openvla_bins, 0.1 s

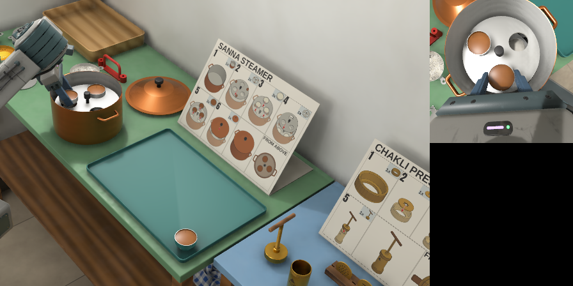R -445 -145 1941, 36 66 66, 17 65 -74, 56. Camera 1271, 8 -77 -64

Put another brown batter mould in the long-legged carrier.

128 130 130 128 128 128 107
